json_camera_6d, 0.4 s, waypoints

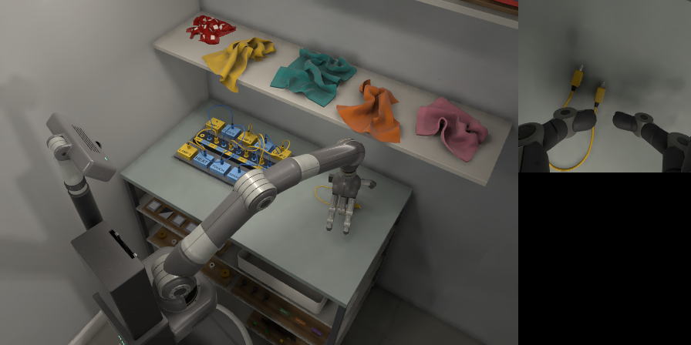R 323 128 1698, 7 71 70, -33 68 -65, 20, tips 0 -23 158, 30 125 157, 0 20 160, -30 125 157. Base. Camera 1381, 0 -67 -74
{"arm": {"position": [0.323, 0.128, 1.698], "rotation": [0.941, 0.184, -0.285, -0.331, 0.680, -0.655], "gripper": 0.020, "thumb": [0.000, -0.023, 0.158], "index": [0.030, 0.125, 0.157], "middle": [0.000, 0.020, 0.160], "ring": [-0.030, 0.125, 0.157]}, "base": [0.000, 0.000, 0.000]}

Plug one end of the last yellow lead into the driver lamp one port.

{"arm": {"position": [0.343, 0.128, 1.702], "rotation": [0.899, 0.248, -0.361, -0.430, 0.660, -0.616], "gripper": 0.020, "thumb": [0.000, -0.022, 0.158], "index": [0.030, 0.125, 0.157], "middle": [0.000, 0.021, 0.160], "ring": [-0.030, 0.125, 0.157]}, "base": [0.000, 0.000, 0.000]}
